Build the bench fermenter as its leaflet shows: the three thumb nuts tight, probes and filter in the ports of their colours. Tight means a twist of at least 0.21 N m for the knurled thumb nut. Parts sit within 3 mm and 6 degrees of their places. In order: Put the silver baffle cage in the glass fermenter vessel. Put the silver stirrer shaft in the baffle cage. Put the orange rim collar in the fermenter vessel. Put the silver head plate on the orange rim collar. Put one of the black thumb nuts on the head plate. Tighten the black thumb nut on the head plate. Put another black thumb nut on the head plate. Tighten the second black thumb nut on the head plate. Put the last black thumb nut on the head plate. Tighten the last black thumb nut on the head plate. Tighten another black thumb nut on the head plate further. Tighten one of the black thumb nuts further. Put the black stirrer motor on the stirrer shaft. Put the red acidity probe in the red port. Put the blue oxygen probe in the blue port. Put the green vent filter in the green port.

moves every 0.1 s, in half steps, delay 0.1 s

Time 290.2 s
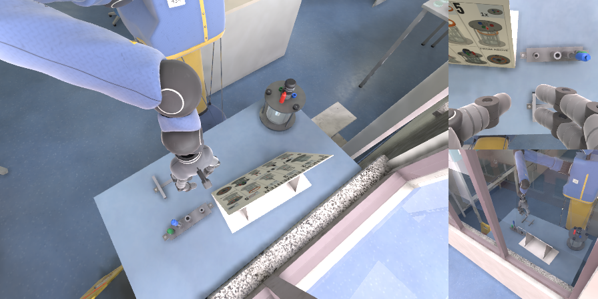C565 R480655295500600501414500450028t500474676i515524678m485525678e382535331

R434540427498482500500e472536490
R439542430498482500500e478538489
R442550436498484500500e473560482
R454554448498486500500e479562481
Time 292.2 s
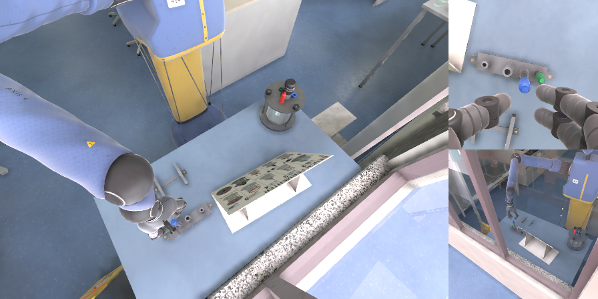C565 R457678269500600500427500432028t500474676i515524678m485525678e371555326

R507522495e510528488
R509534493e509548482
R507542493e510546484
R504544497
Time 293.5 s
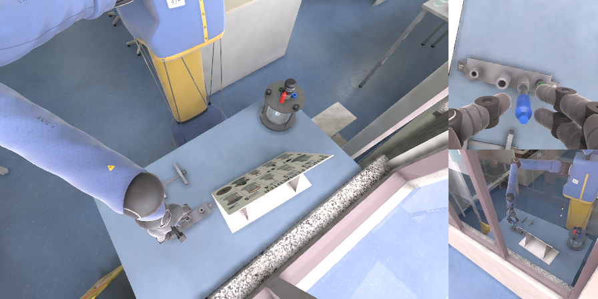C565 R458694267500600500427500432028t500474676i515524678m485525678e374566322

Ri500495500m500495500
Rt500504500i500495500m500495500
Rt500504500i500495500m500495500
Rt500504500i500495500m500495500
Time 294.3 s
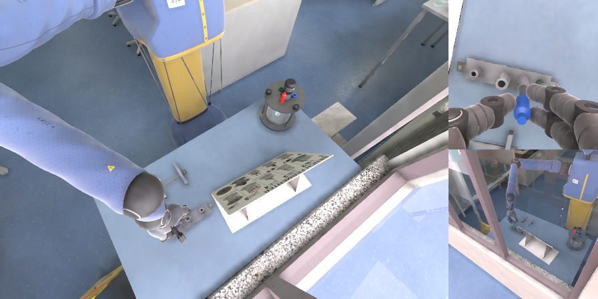C565 R458694267500600500427500432013t500480677i515512678m485517678e374566322

Rt500503499i500498499m500497499
Rt500508497i500496497m500493497
Rt500513495i500493496m500489496
R502494502t500513495i500493497m500489496
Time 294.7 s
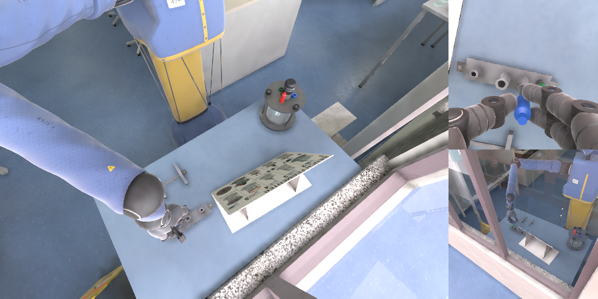C565 R458694267500600500427500432006t500483676i515506676m485517678e374566322

R503478504m500488496
R501456504m500487496
R501432504m500486495
R501416506i500499500
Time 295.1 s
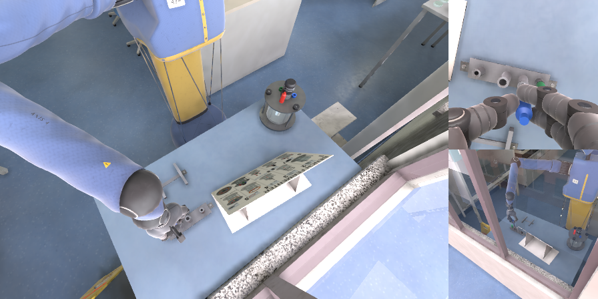C565 R458689267500600500427500432003t500484676i515501674m485517678e373564323

R510408513500498500500
R520410523500496500500e508456511
R538414539500492502500
R555420552500488502500
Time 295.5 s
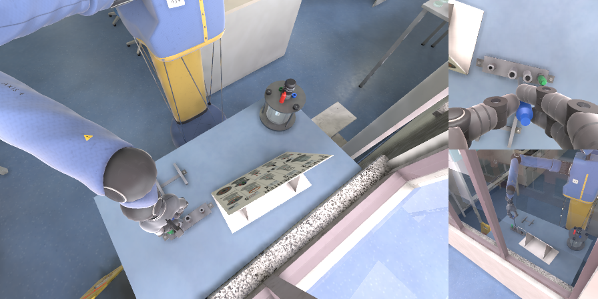C565 R462668271500600499429500429002t500484675i515501674m485517678e373553326

R566432563500486502500
R570438564500486502500
R575444565502486500500
R579448565502484500500e555468502
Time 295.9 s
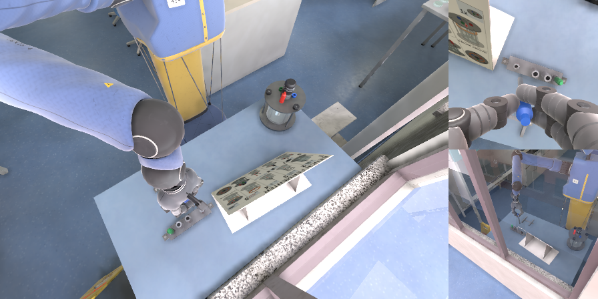C565 R475656282500600499436499423002t500484675i515501674m485517678e378547327

R582452562502484500500e568448510
R584452562502484500500e575440517
R586454562500484500500e573454513
R586458562500484500500e570470510
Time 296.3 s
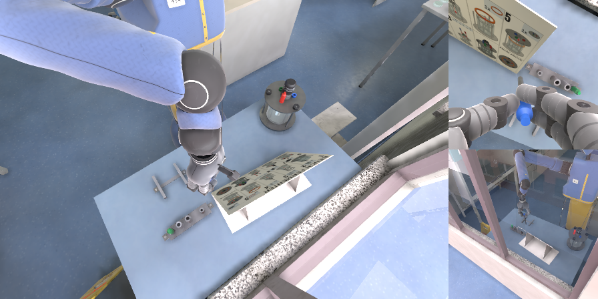C565 R493646295500600500446499416002t500484675i515501674m485517678e392535330

R586462560502484500500e572478507
R588464559502486500500e572480509
R588464559500486500500
R588464561500484500500m500484494
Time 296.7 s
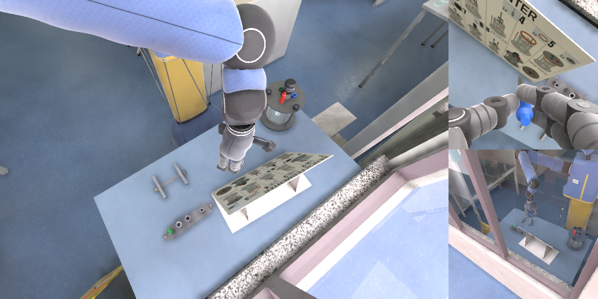C565 R512639307499600500455500411002t500484675i515501674m485517678e407528333

R589466563500484500500
R589470563500484498500e579468528
R589472565502484498500e583454540
R587470568502484500500e581466538
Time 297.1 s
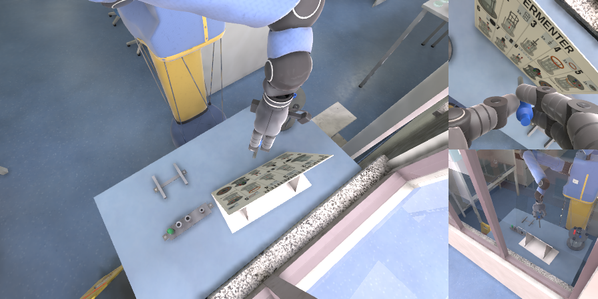C565 R531632320499600499466499406002t500484675i515501674m485517678e424522337

R586472570500482500500e577484529
R584476570500482498500e575490527
R582476574500484498500
R579480577500484500500
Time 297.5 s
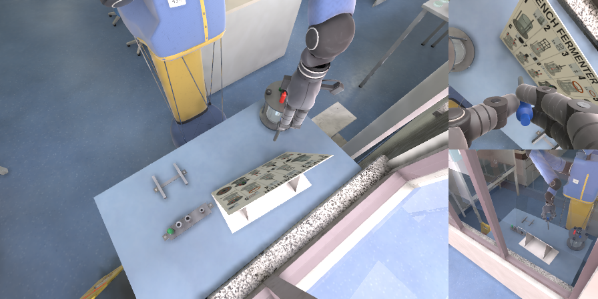C565 R552627336499600500480499402002t500484675i515501674m485517678e446515348

R575482584500482500500
R572484588500482500500
R568486591502484498500
R563490592502484498500t500509497
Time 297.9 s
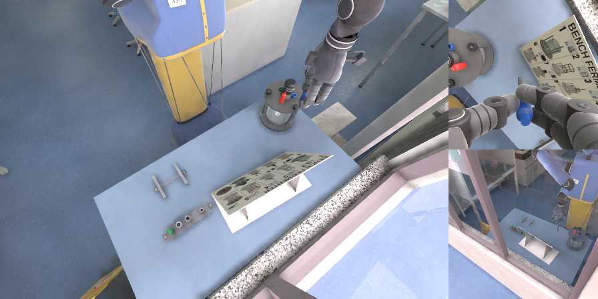C565 R566624352499600499492499400002t500484675i515501674m485517678e457513354

R555496597500484500500
R550498602500484500500
R544504605502484500500
R538510605502484500500
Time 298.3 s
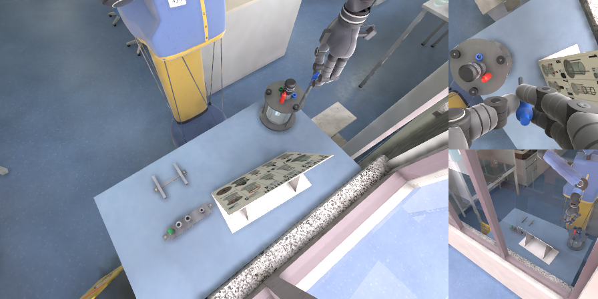C565 R579624375499600500505500400002t500484676i515500674m485517678e472512364

R530518607500484498500
R524528604500486498500
R517542599502488500500
R513556585502490500500
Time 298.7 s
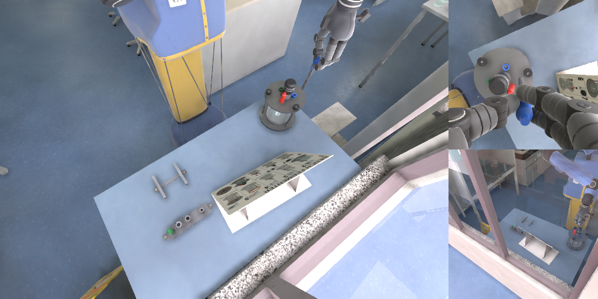C565 R584629394500600499515499401002t500484676i515500674m485517678e480513368

R507566560502492500500e539534502
R501568534
R498556516
R499538506
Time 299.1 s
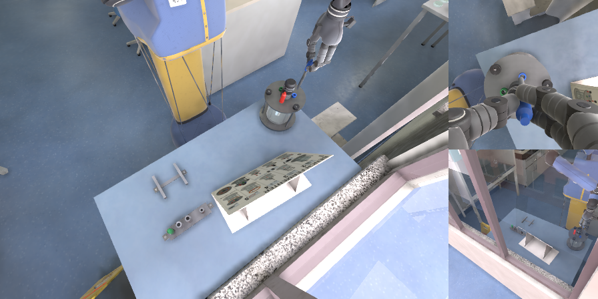C565 R586643405499600500519500402002t500484676i515500674m485517678e488520370

R498516500
R498504502
hold
hold
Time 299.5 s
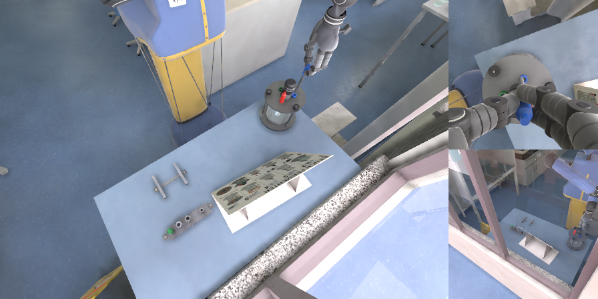C565 R586647405500600500519500402002t500484676i515500674m485517678e490523368

R500496502
hold
R500498500
hold
hold
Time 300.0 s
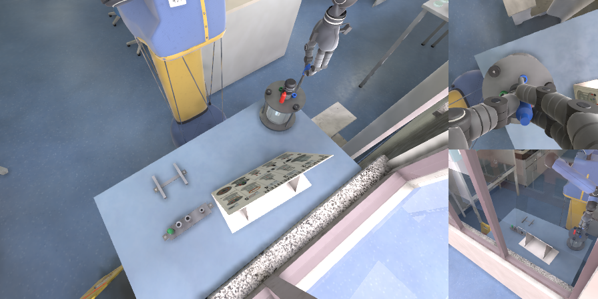C565 R586647405500600500519500402002t500484676i515500674m485517678e489523368

hold
R498500500
R498502500
R498502500
R498502500
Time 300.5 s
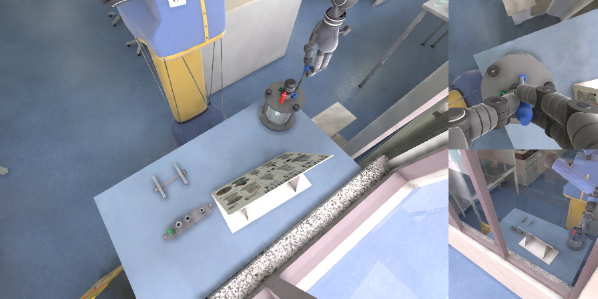C565 R586648404500600500519500402002t500484676i515500674m485517678e489523367

R498504498
R498504498
R498502500
R498502500
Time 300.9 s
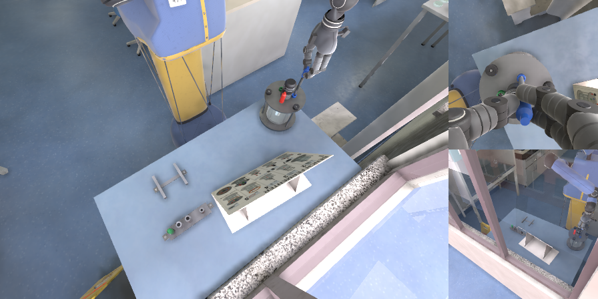C565 R585649403500600500519500402002t500484676i515500674m485517678e489524367

R498506502m500483493
R498510502
R501512504
R501512504
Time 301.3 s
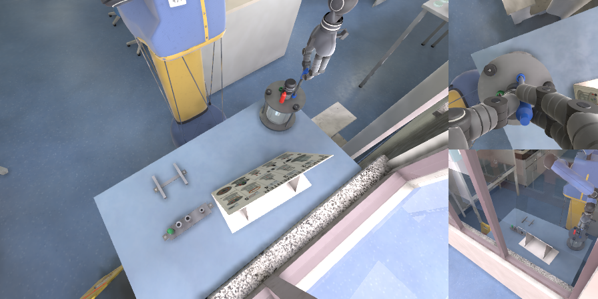C565 R585651403500600500519500402002t500484676i515500674m485517678e489525366

hold
hold
hold
hold
hold
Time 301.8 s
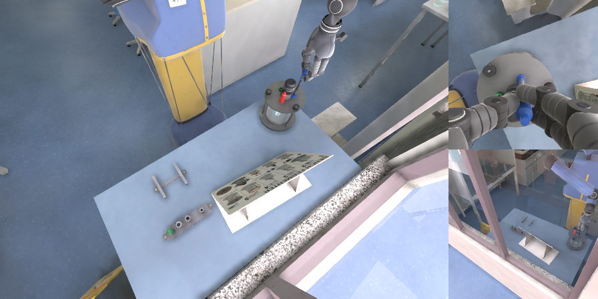C565 R585652403500600500519500402002t500484676i515500674m485517678e490526366

R499498504
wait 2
R501498504
hold
R501500504
R501512508
R500526510
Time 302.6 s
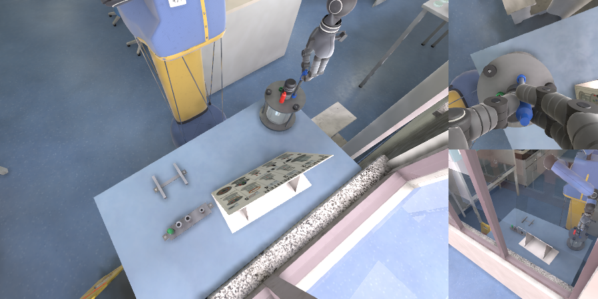C565 R585653404500600500519500402002t500484676i515500674m485517678e490526366

R500546510
R501562508
R501572508
R501572504
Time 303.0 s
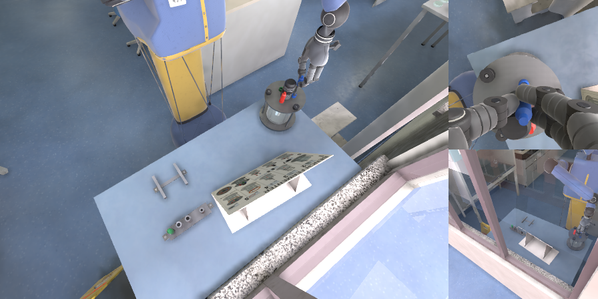C565 R585667405499600500519500402003t500484676i515500674m485517678e495535364

R499560504
R499544504
R498530502
R498520502
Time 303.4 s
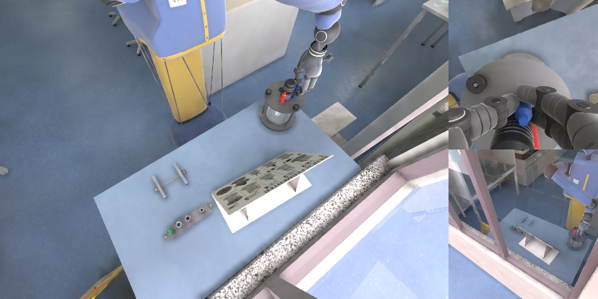C565 R585677405499600500519500402003t500484676i515500674m485517678e498540363

R498510502
hold
hold
Rt500504499m500491497
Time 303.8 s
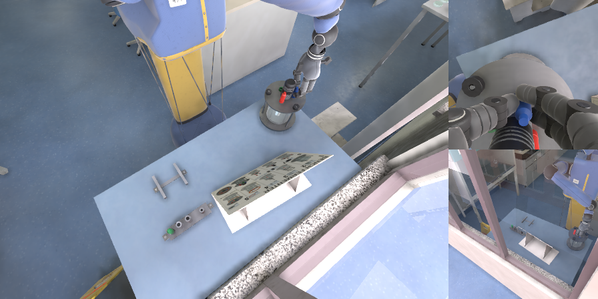C565 R585679405500600500519500402002t500484676i515500674m485517678e498542362

R500498502t500501500m500499500
Rt500499500i500502500m500501500
R499496504t500497500i500503500m500503500
R499480504t500496499i500505500m500503499
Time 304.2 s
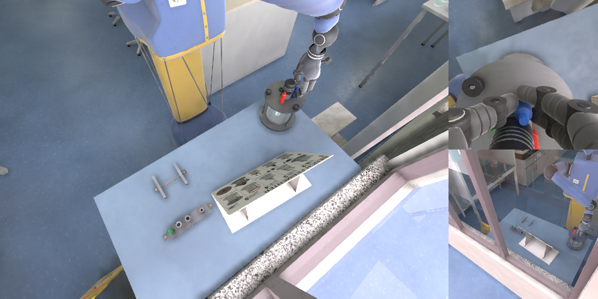C565 R585679405499600500519500402005t500482677i515501674m485519679e499542362

R500460502t500492500i500514502m500508500
R500434502t500493500i500518503m500507500
R498418500t500496500i500517503m500503500
R493412495500502500500t500499500i500511502
